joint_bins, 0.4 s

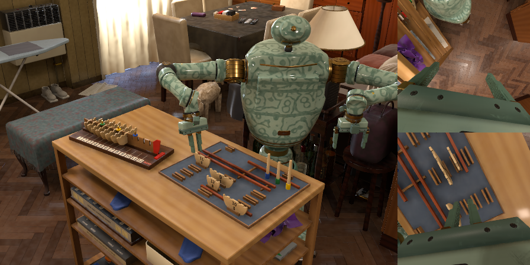R joints 129 84 -121 113 -112 84 -24, 453 -413 127, 26 13 -96, 46 -89 0, 20. L joints 98 60 -93 132 120 -106 105, 371 234 95, 0 0 -100, 0 100 0, 110. Torso joints 304. Base. Camera 1999 -391 1016, -88 -1 -47, 0 100 -1

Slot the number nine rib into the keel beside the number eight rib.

98 74 136 101 160 94 111 53 128 128 128 128 128 128 129 255 128 128 128 128
